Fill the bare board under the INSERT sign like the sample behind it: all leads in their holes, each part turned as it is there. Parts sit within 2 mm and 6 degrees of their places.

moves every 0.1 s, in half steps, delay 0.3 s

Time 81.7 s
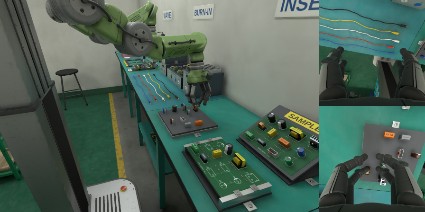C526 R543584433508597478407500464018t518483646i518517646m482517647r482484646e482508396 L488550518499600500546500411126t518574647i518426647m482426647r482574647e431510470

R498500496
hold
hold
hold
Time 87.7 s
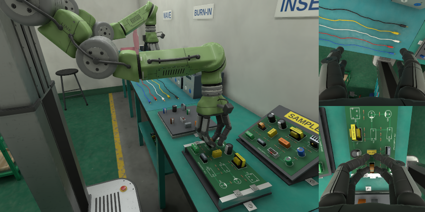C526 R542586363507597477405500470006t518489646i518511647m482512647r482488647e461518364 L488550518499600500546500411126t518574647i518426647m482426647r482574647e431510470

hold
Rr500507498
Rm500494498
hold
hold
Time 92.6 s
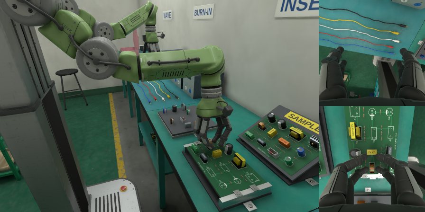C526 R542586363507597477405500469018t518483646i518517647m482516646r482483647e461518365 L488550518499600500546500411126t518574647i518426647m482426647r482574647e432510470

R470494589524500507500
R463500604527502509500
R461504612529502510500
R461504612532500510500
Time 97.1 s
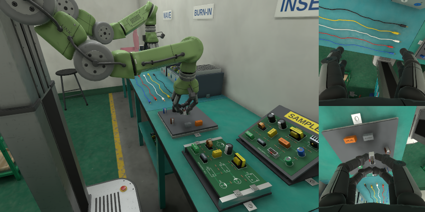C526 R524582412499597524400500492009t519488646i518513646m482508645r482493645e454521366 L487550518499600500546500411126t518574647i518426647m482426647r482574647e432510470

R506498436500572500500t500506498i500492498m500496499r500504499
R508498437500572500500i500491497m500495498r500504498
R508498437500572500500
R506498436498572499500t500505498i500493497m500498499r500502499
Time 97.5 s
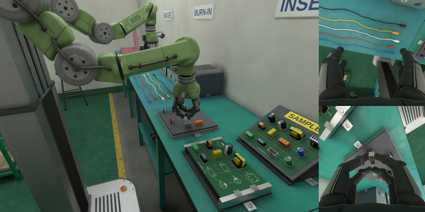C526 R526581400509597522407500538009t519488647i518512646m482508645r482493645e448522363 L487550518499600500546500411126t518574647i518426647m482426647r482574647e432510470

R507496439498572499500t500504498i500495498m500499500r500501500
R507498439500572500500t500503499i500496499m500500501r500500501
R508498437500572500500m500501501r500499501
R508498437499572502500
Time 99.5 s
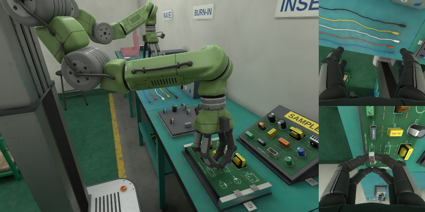C526 R536586338507597477596500529009t519488647i518513646m482508645r482493645e455524361 L488550518499600500546500411126t518574647i518426647m482426647r482574647e432510470

R500502500t500502499i501497499r500499500
R498500499i501497499m500502500r500499500
Rm500502501r500498501
Rm500501500r500499500
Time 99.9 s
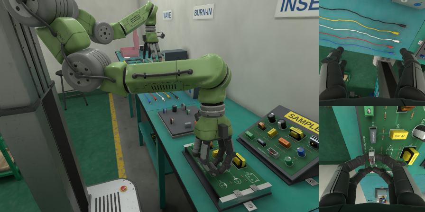C526 R536589338507597477596500529009t519488647i518513647m482508645r482493646e455525361 L488550518499600500546500411126t518574647i518426647m482426647r482574647e432510470

Rt500504499i501495498m500498500r500502499
Ri501495498
Ri501494498m500497499
Ri501495498m500499500
Rt500503499i501496499m500501500r500499500
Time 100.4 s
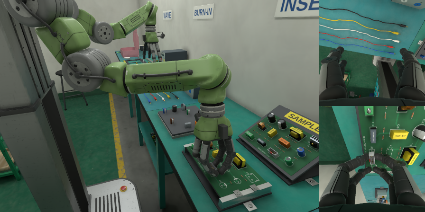C526 R536589338507597477596500530009t519488647i518513647m482508645r482493645e455525361 L488550518499600500546500411126t518574647i518426647m482426647r482574647e432510470

Rt500502499i501497499
Ri501498499m500502500r500498501
Ri501498499
Rt500502499i501498499
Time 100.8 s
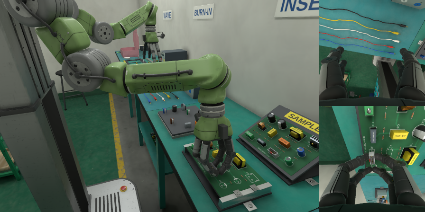C526 R536589338507597477596500530009t519488647i518513647m482508645r482492645e455525361 L488550518499600500546500411126t518574647i518426647m482426647r482574647e432510470

Ri501496499m500499500r500501500
Rt500503499i501494498m500498500r500502499
Rt500504499i501493498m500497500r500503499
Ri501494498m500498499
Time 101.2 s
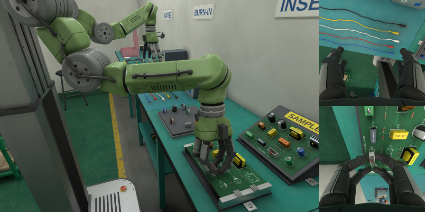C526 R536589338507597477596500530010t519488647i518513647m482510645r482491646e455525361 L488550518499600500546500411126t518574647i518426647m482426647r482574647e432510470

R498500499500504500500t500503499i501496499m500500499r500501500
R496502500500514500500i501497499m500501500r500499500
R496502500500516500500t500502499i501497499m500502501
R497504498i501497499r500498501
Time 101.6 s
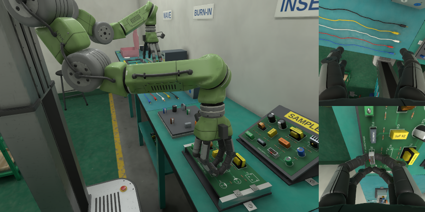C526 R536589338507597477596500529009t519488647i518512647m482508645r482493645e455525361 L488550518499600500546500411126t518574647i518426647m482426647r482574647e432510470

R498506499i501498499
R498506499t500502499i501498499m500501500
R498506499i501498499r500499500
R498508499t500501500i501498499
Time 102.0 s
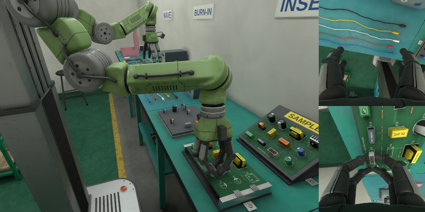C526 R535590338505597476598500521010t519488647i518513647m482509646r482491646e455525360 L488550518499600500546500411126t518574647i518426647m482426647r482574647e432510470

R498506499t500502499i501496498m500499499r500501499
Rt500504499i501494498m500497499r500503499
Ri501494498m500497499r500503499
Rt500505498i501493498m500497499r500503499
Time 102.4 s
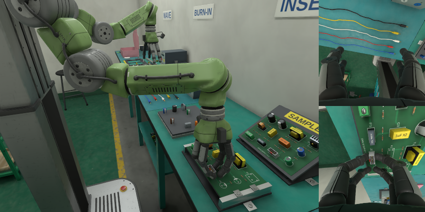C526 R535591338505597476598500522010t519488647i518513646m482510646r482491646e456525360 L487550518500600500546500411126t518574647i518426647m482426647r482574647e432510470

Ri501493498m500497499r500503499
Ri501493498r500502499
R498502499i501493498
hold
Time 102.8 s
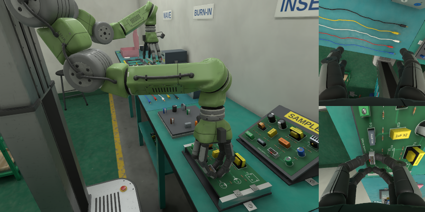C526 R535591338505597476598500522009t519488646i518513646m482507645r482493645e456525360 L487550518499600500546500411126t518574647i518426647m482426647r482574647e432510470

Rt500504499i501494499m500499500
Rt500502499i500497499r500501500
Rt500500499i500500499m500499500r500501500
Rt500499500i500501500m500501500r500499500
Rt500498500i500502500m500502500r500498500
Rt500497501i500503501m500503500r500497500
Rt500497500i500504500m500503500r500497500
Rt500496500i500504500m500503500r500497500
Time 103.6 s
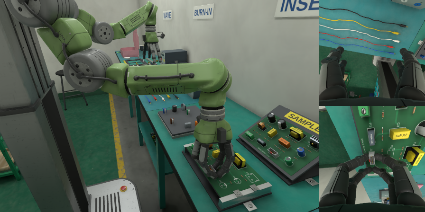C526 R535591338505597476598500522010t519487646i518513646m482508645r482493645e456525360 L487550518499600500546500411126t518574647i518426647m482426647r482574647e432510470

Ri500504501
Rt500496501i500504501
Ri500504501
Ri500504501
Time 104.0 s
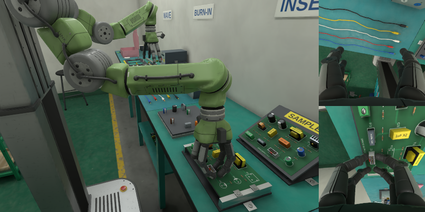C526 R535591338505597476598500522014t519485646i518515646m482511645r482490645e456525360 L487550518499600500546500411126t518574647i518426647m482426647r482574647e432510470

hold
Ri500503501
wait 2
R498496499t500492501i500509501m500508501r500491501
R498486499t500491501i500510501m500509501
R498468499t500496500i500507501r500492501
R498454503t500501500i500499500
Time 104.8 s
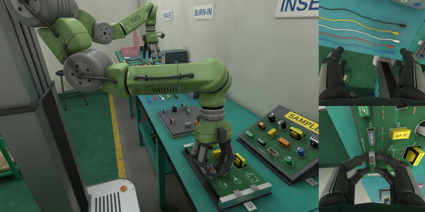C526 R535591338505597476598500522020t519482646i518518646m482512645r482488645e456525360 L487550518499600500546500411126t518574647i518426647m482426647r482574647e432510470

R495456520500494500500m500502500r500498500
R492466540497486501500i500496499
R488482570494478499500r500499500e474492508
R483496597492470498500t500501500
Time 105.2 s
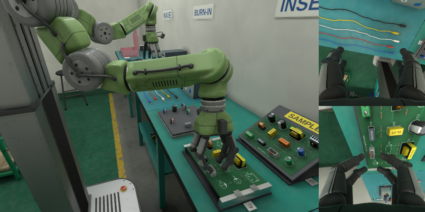C526 R535583340506597476597500523032t519477647i518524647m482521646r482479646e454524361 L488550518499600500546500411126t518574647i518426647m482426647r482574647e432510470

R480502611492464498500
R478502618493462496500
R480502619494460494500
R481502617494460494500
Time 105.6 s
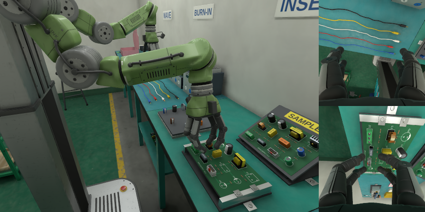C526 R532581359512595472590501543028t519478647i518522646m482522646r482478646e448523362 L487550518499600500546500411126t518574647i518426647m482426647r482574647e432510470

R481502617494462494500
R480502619496462495500
R481500617496462495500
R481502617497462493500
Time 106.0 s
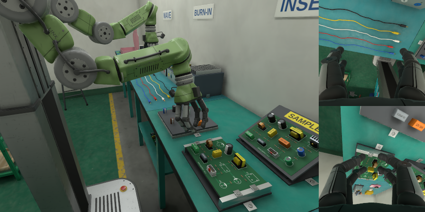C526 R528581384525593472574501567028t519478647i518522646m482522646r482478646e446524363 L487550518499600500546500411126t518574647i518426647m482426647r482574647e432510470

R480502619498460492500
R480502619498460492500
R479502616498462492500
R481504610498462492500
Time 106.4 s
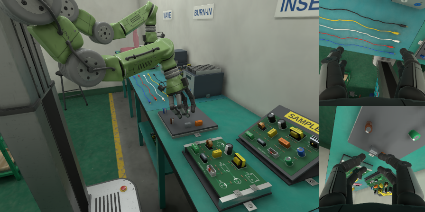C526 R524582410537590477552501586028t519478647i518522646m482522646r482478646e449524367 L488550518499600500546500411126t518574647i518426647m482426647r482574647e432510470

R485508591499470495500
R489514565500478496500
R494512536501486498500
R497508512
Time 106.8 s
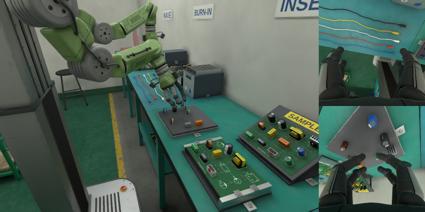C526 R520583434547587485528501596028t519478647i518522646m482522646r482478646e452524376 L487550518499600500546500411126t518574647i518426647m482426647r482574647e432510470

hold
hold
R499500497
hold
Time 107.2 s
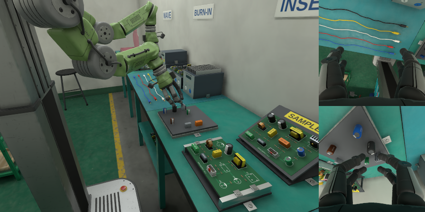C526 R519585439549587488522501597028t519478647i518522646m482522646r482478646e453524378 L487550518499600500546500411126t518574647i518426647m482426647r482574647e432510470

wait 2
R499500497
R499502497
R498508496
R497514498
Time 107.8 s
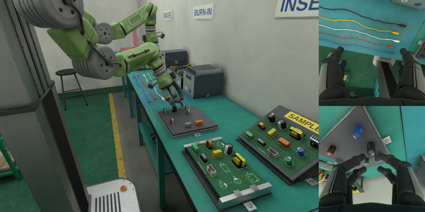C526 R520585439548587488522501597028t519478647i518522646m482522646r482478646e453524378 L487550518499600500546500411126t518574647i518426647m482426647r482574647e432510470

R498516499
R498514499
R499510497
R499506497
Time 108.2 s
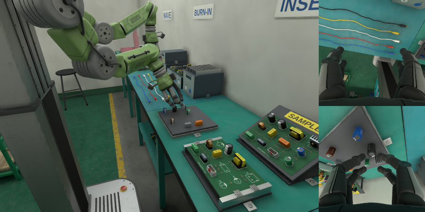C526 R519587439548587488522501597028t519478647i518522646m482522646r482478646e453524378 L487550518500600500546500411126t518574647i518426647m482426647r482574647e432510470

hold
hold
hold
Rt500505499i500496500m500496500r500505500
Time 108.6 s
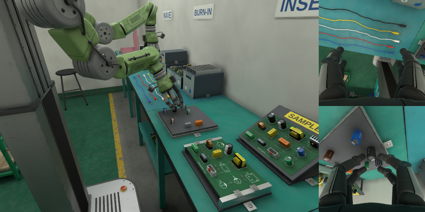C526 R519590439548587488522501597028t519478647i518522646m482522646r482478646e453525378 L487550518499600500546500411126t518574647i518426647m482426647r482574647e432510470

hold
Rt500504500i500496500m500496500
Rt500502499i500497499m500497499r500504499
Rt500510496i500486495m500487495r500514494
Rt500516493i500477490m500478490r500523489
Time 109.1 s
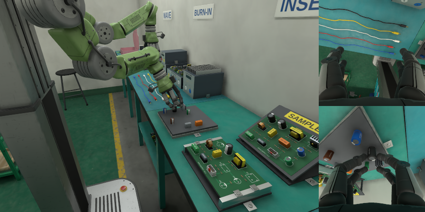C526 R519590439548587488522501597021t519482646i518519646m482519646r482482646e453525378 L487550518499600500546500411126t518574647i518426647m482426647r482574647e432510470

Rt500516493i500477490m500480491
Rt500515494i500479491m500489496r500510496
Rt500513496i500482493m500493498r500507498
Rt500511497i500485495m500495499r500505499
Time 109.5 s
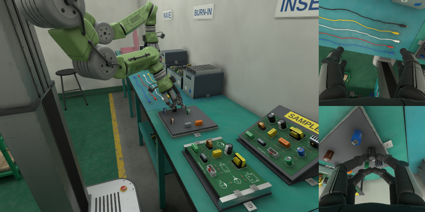C526 R519590439548587488522501597016t519484645i518516645m482506642r482495641e453525378 L487550518499600500546500411126t518574647i518426647m482426647r482574647e432510470

Rt500509497i500487496m500498499r500502500
R498496499t500505498i500492498m500502501r500497501
R498490499t500504498i500494498m500504501r500495501
R498478499t500503499i500496499m500505502r500494502
R499462497t500502499i500497499m500506502r500495502
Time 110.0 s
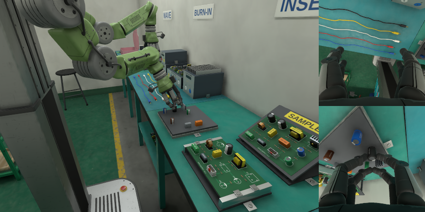C526 R519590439548587488522501597017t519484646i518517646m482507643r482494643e453525378 L487550518500600500546500411126t518574647i518426647m482426647r482574647e432510470

R501452491r500496502
R506450483i500498499m500503501
R516460463i500496499m500501500r500499500
R532476435t500504499i500494498m500498499r500502499
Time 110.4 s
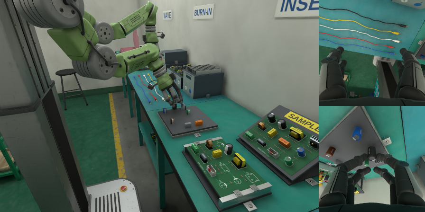C526 R519584439548587489522501598019t519483646i518518646m482513645r482488645e453524377 L487550518499600500546500411126t518574647i518426647m482426647r482574647e432510470

R541490413t500505499i500492498m500496499r500504499
R545494401t500505498i500492497m500496498r500504498
R548494398t500506498m500497499r500503499
R548496398t500504498i500494498m500500501r500500501
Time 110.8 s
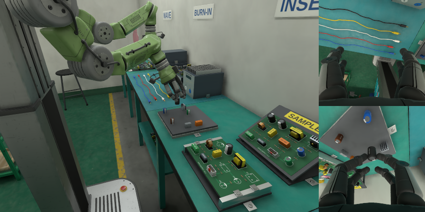C526 R523577431548587489522500598019t519484646i518518646m482514645r482487645e451524373 L487550518500600500546500411126t518574647i518426647m482426647r482574647e432510470

R549496399t500504499i500495499m500502501r500498501
R549496399t500503499i500496499m500503501r500497501
R548498398t500502500i500497499m500503501r500497501
R548496398m500503501r500497501
